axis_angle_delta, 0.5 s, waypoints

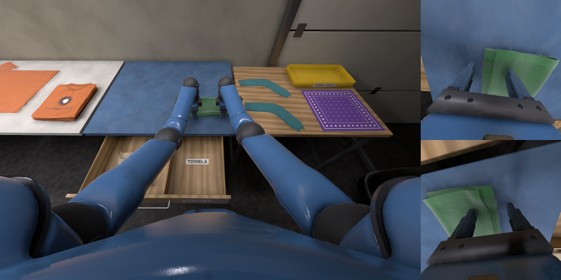R 733 -76 830, 13 0 -99, -99 0 -13, 70. L 725 95 831, 13 0 -99, 99 4 13, 70. Base. Head 0 57. Camera 101 0 1485, 54 0 -84, 0 -100 0

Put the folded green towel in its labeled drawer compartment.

right position: 0.1 0.0 -0.3; rotation: 0.03 0.66 -0.75 0.5
left position: 0.0 0.0 -0.4; rotation: 0.11 -0.99 -0.05 0.1
base: 0.0 0.0 0.0
head: 0.1 0.0
